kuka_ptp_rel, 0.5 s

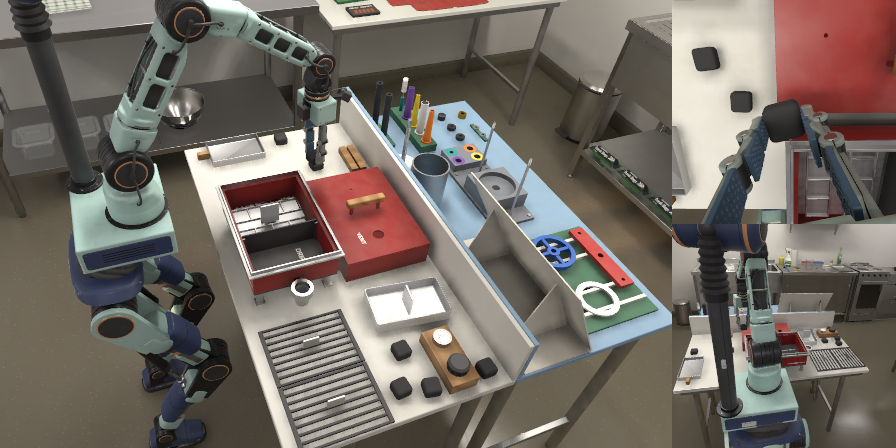R joints -7 23 0 100 1 55 -8, 514 64 984, 1 2 -100, 24 -97 -2, 39. Torso joints 337. Base. Camera 54 -1099 1940, 30 65 -70, 93 -37 6

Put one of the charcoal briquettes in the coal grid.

PTP_REL {A1 4.50, A2 -10.08, A3 -3.61, A4 18.58, A5 2.69, A6 -8.32, A7 3.12}
GRIP(0.0)
